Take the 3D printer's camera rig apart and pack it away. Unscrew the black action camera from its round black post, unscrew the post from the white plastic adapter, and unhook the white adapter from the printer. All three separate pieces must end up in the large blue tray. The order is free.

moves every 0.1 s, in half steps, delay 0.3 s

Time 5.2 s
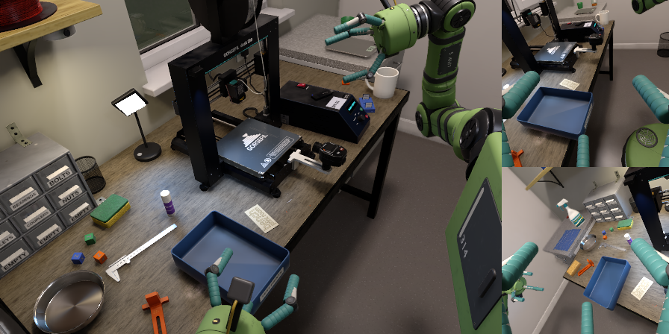C541 R536575418404524486488507599102e607629435 L494617322530524592593470478102e519640227

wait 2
R496502498496500498500
R491504495494500495500
R484510492489498490500e495490506
R476514490485498486500e491484509
R471520487478500482500e488482510
R465524485472502477500e489474512
R461532480468504470500e488470514
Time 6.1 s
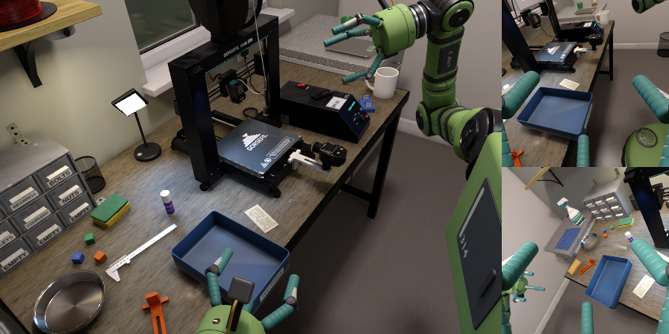C541 R535575417404526486488510599102e607628435 L494617322530524592593470478102e519640227

R456538480464506466500e490464515
R455548479462510460500e486460515
R455556482458514454500e487458516
R458564485457520451500e490454515
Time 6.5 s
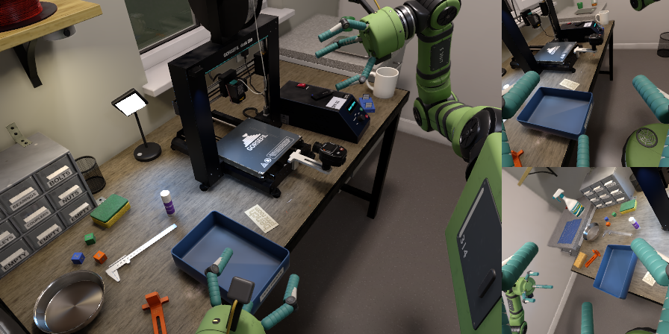C541 R530579415408534482490524596102e605625437 L494617323530524592593470478102e519640227

R462572492457526447500e493452514
R465580498457534444500e495452513
R472588506457542442500e499446511
R480596512458550441500e502450510
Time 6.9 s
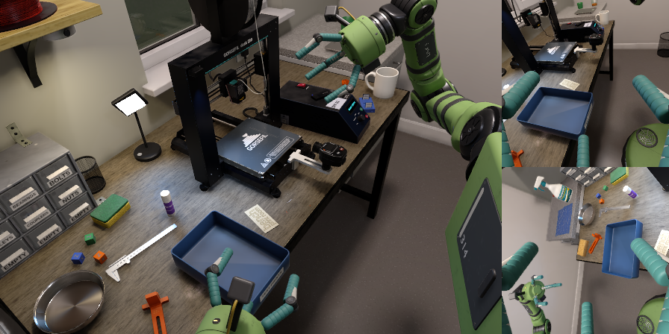C541 R523587412416551478504545589102e603618440 L494617323530524592593470478102e519640227

R491600522461558440500e507448508
R502604532464564439500e508448506
R512604542467570441500e513450505
R525604548471574443500e514452503
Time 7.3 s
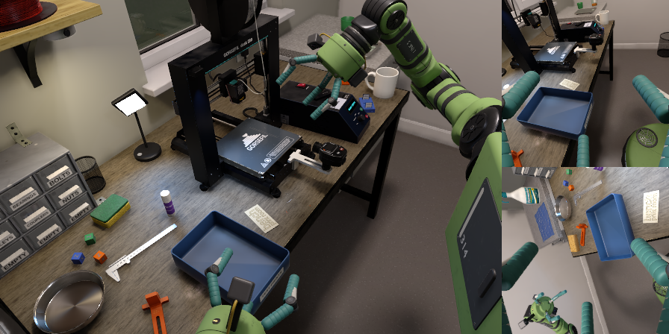C541 R518600412431569480537558573102e603610442 L494617322530524592593470478102e519640227

R535602556476578445500e519456503
R546598559479580449500e522458500
R553592563484580452500e528464498
R562588563487580455500e527466496
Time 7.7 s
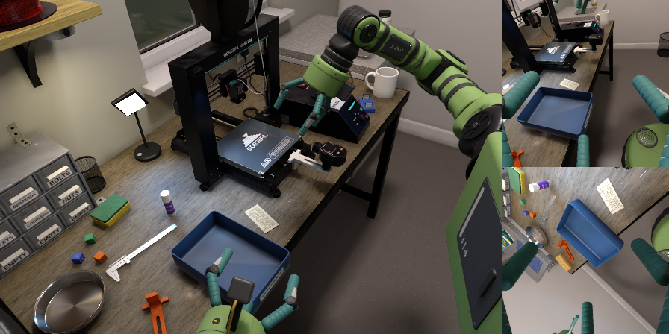C541 R518616418450586487576550542102e605603443 L494617322530524592593470478102e519640227

R568580561490578459500e524468497
R569574558492574462500e524472497
R569564553495568466500e524476497
R566554547497562471500e522482496
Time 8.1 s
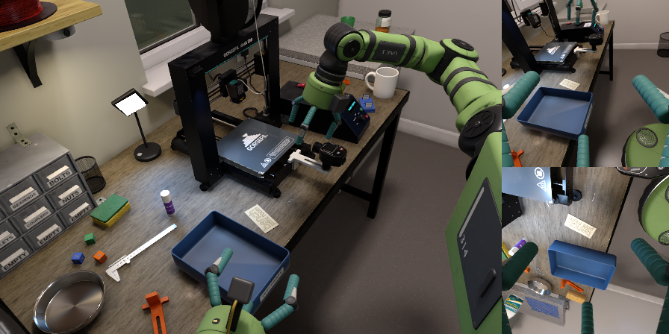C541 R526631427471595494596529500102e608596442 L494617322530524592593470478102e519640227

R561546542499554475500e520486497
R554538534499546479500e518490496
R545530527499536484500e517494497
R535522520500528487500
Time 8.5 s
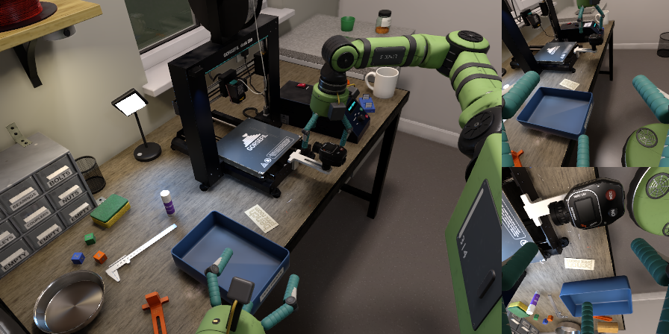C541 R536642436488599498592510462102e612592442 L494617322530524592593470478102e519640228

R523514512502518492500
hold
hold
hold
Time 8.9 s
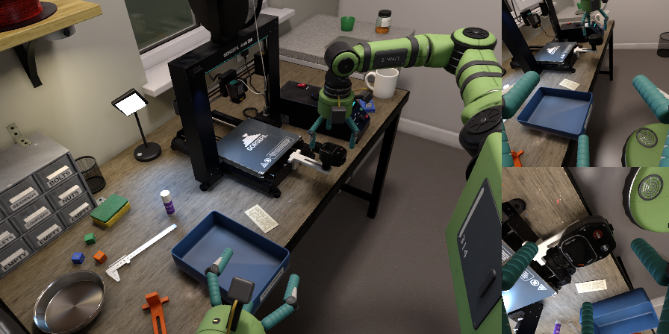C541 R544647441498600499582501442102e615591441 L494617322530524592593470478102e519640227

hold
R501516498500500500495
R502530496498500499490
R505546496
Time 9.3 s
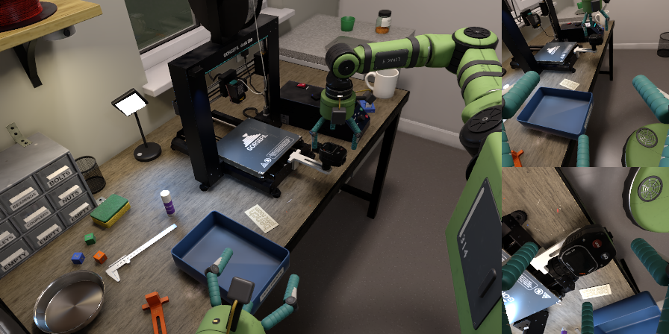C541 R546648441500600500579500439102e616590441 L494617322530524592593470478102e519640227

R505548496
R502536496
R502520496
hold
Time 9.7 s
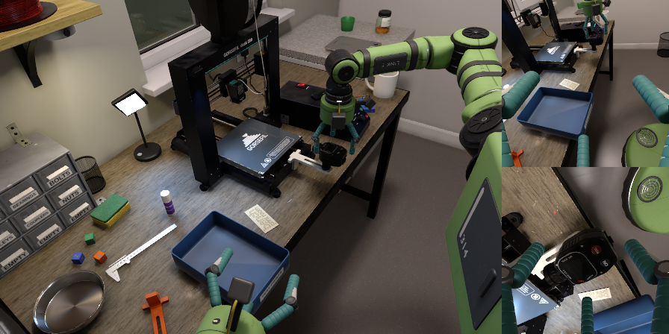C541 R546653441500600500579499439092e616591441 L494617322530524592593470478102e519640227

hold
hold
R500500500500500500467
hold
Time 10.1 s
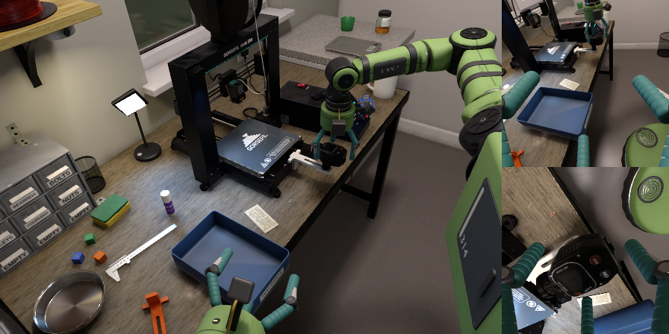C541 R546656440500600500579499439092e615591441 L494617322530524592593470478102e519640228

hold
hold
hold
hold
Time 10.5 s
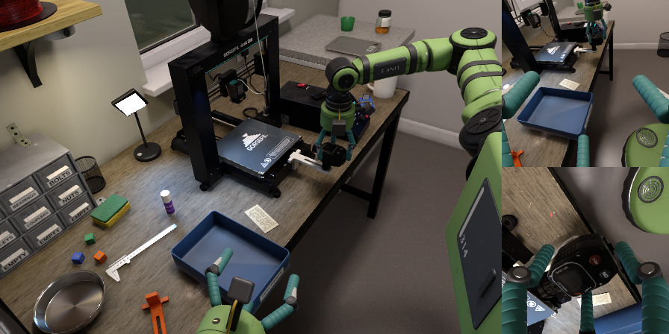C541 R546656440500600500579499439064e616591441 L494617322530524592593470478102e519640228

R500500500500500500495
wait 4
R501500503500490500500
R501500503500478500500
R504500506500460500500
R504500509499442502500
R505500512499422502500
R503500515501402503500
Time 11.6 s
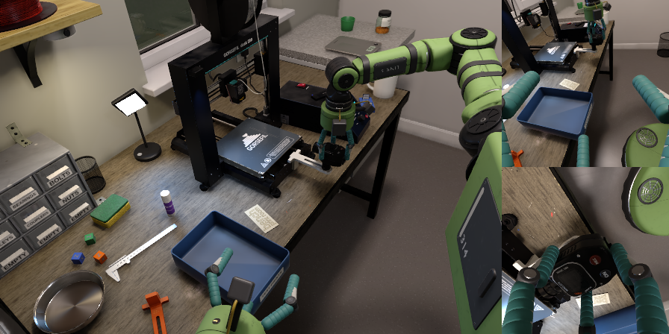C541 R546656441501600500581499442063e616591441 L494617322530524592593470478102e519640227

R502500519501380503500
R498500521501360503500
R493500523501346503500
R488500523501340503500
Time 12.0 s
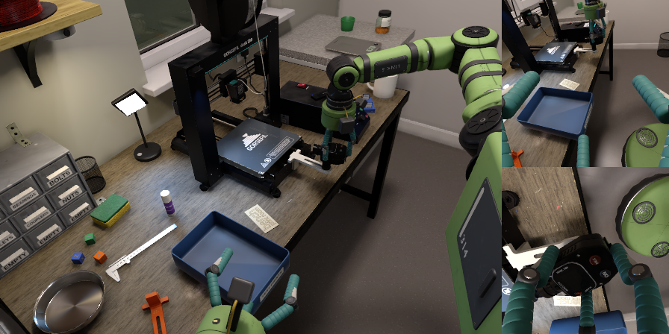C541 R547656442500600499597499474063e616590440 L494617322530524592593470478102e519640227

R483500520501338503500
R479500519499338502500
R476500512499338502500
R474502507499338502500
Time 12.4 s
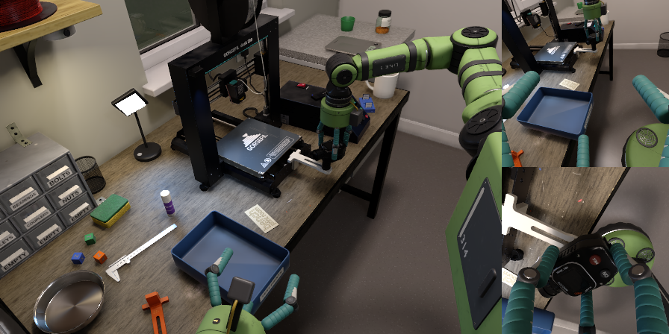C541 R547656446501600500587500549063e616590441 L494617322530524592593470478102e519640227

R472502502501338503500
R473502495501338503500
R475502492499338502500
R478502486500338500500
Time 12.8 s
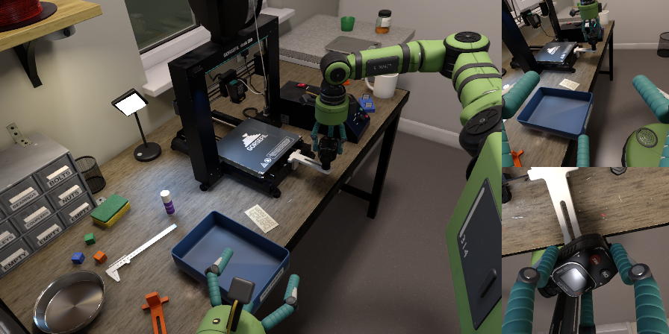C541 R544656448501600500519500598063e613593442 L494617322530524592593470478102e519640227

R482502482500338500500
R486502479500342500500
R490502479498362499500
R496502482498390499500
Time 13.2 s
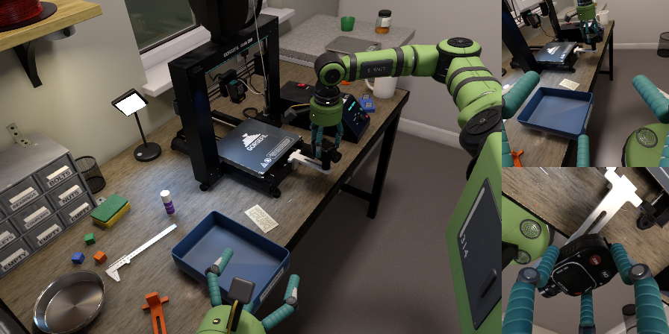C541 R540656447500600500437500578063e609597442 L494617322530524592593470478102e519640227

R496502489498430499500
hold
R501502498498486499500
R500502500
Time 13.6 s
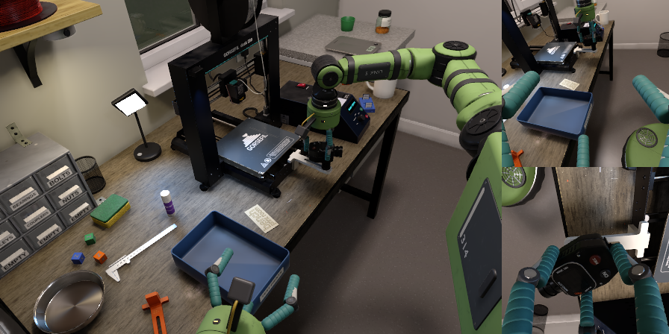C541 R538656444500600500401500512063e608598442 L494617322530524592593470478102e519640227

hold
hold
R500502500498500499518
hold
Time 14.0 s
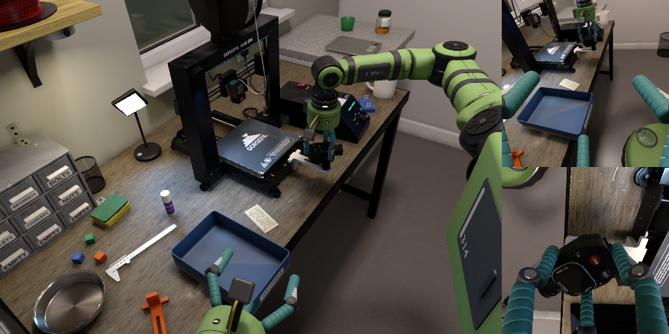C541 R538656443500600500400500496063e608598442 L494617322530524592593470478102e519640227

hold
R497500501
R500496500500520500521
R500488500500552500500
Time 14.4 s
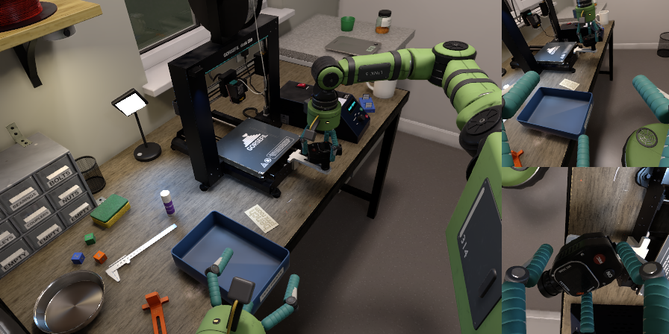C541 R538656443500600500400500495082e608598442 L494617322530524592593470478102e519640227

R500484500500594500500
R500482500500628500500
R499486502500650500500
R500490500500660500500
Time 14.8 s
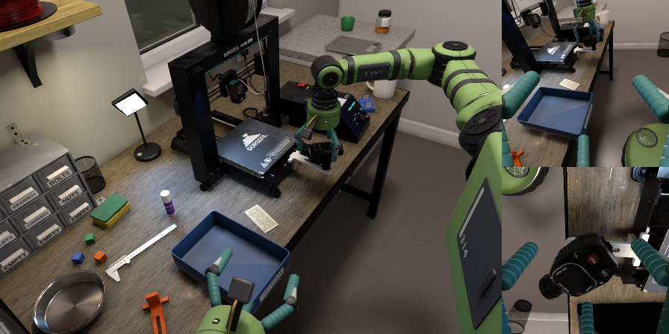C541 R538655443500600500400500509102e608598442 L494617322530524592593470478102e519640228

R500496500498664499500
R500498500498666499500
R500500500498666499500
R500500500499666497500
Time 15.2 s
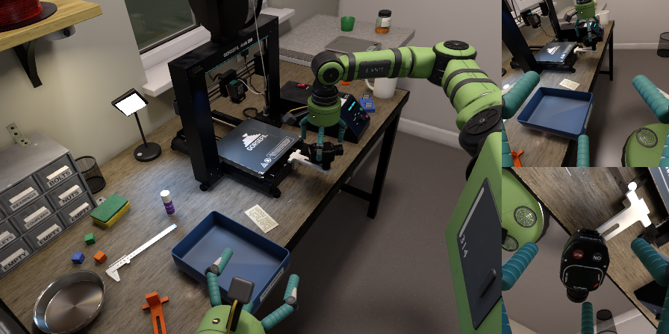C541 R538653443500600500435500576102e608598442 L494617322530524592593470478102e519640228

R500500500499666497500
R500500500501666498500
R500500500500666500500
R500502500500666500500
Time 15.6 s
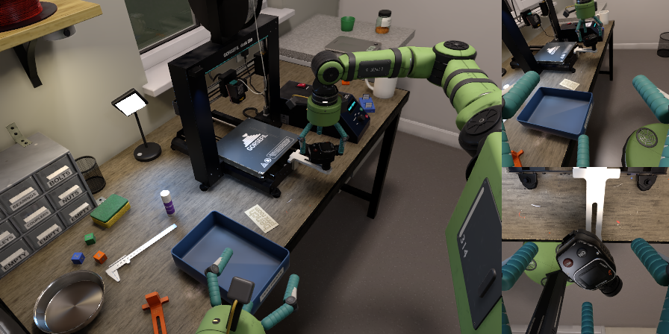C541 R538653443500600499518501598102e608598442 L494617322530524592593470478102e519640228

R500500500500666500500
R500500500498666499500
R500504500498666499500
R500510500498666499500
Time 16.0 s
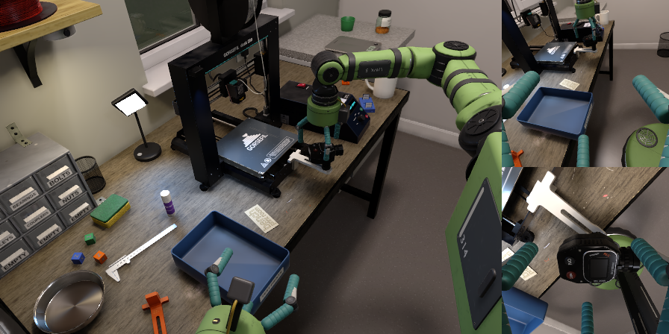C541 R538653443500600500588500548102e608598442 L494617322530524592593470478102e519640228

R500516500500658500500
R500518500501646498500
R500516500500612500500
R500510500500570500500
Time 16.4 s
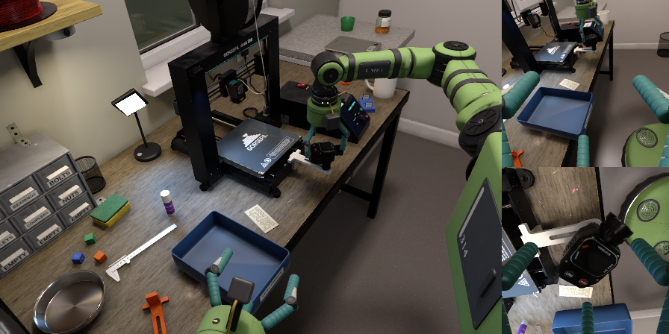C541 R538654443500600499592500462102e608598442 L494617322530524592593470478102e519640228

R500504500500534500460
R500500500500512500460
R500500500500502500460
R500500500500500500472
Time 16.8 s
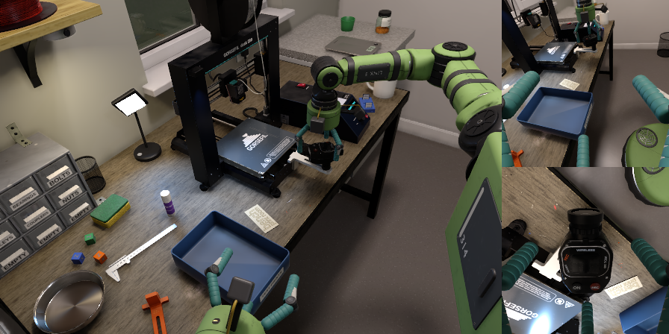C541 R538656443500600500556500417102e608599442 L494617323530524592593470478102e519640228

hold
hold
R499500497500480500495
R500500491500448500500
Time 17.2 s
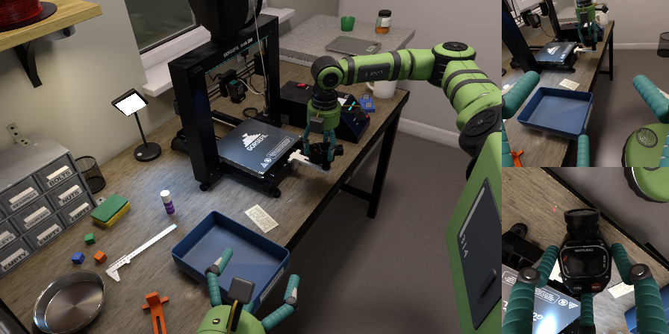C541 R538656443500600500554500416063e608599442 L494617322530524592593470478102e519640227

R503500486500406500500
R507500481500372500500
R513500480499350502500
R518500482499340502500
